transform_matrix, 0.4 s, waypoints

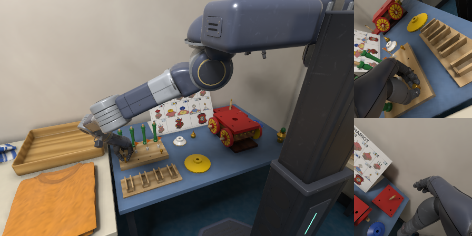R 514 -321 403, 0 0 -100, 99 17 0, 96, tips 15 -12 123, 21 106 124, 4 106 125, -13 107 122, -28 104 102. L 399 453 12, 0 0 -100, 0 100 0, 5, tips 15 -36 124, 24 -55 126, 6 -55 126, -10 -40 64, -21 -39 57. Base. Camera -343 458 625, 82 -30 -49, -35 -94 -2
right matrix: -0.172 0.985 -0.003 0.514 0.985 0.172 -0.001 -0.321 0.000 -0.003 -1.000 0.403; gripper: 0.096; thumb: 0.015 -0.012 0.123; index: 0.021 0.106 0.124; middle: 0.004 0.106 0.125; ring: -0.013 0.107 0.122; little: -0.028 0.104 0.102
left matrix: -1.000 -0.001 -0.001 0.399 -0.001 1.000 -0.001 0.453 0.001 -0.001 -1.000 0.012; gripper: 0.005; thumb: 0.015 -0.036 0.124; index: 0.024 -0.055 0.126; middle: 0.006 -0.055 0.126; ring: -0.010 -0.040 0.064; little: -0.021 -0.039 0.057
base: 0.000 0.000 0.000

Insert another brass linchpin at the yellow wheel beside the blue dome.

right matrix: -0.172 0.985 -0.003 0.513 0.985 0.172 0.001 -0.320 0.001 -0.002 -1.000 0.403
left matrix: -1.000 -0.002 0.000 0.402 -0.002 1.000 -0.001 0.422 0.000 -0.001 -1.000 0.064; gripper: 0.000; thumb: 0.017 -0.052 0.119; index: 0.022 -0.045 0.122; middle: 0.006 -0.047 0.122; ring: -0.010 -0.040 0.059; little: -0.021 -0.040 0.054
base: 0.000 -0.001 0.000
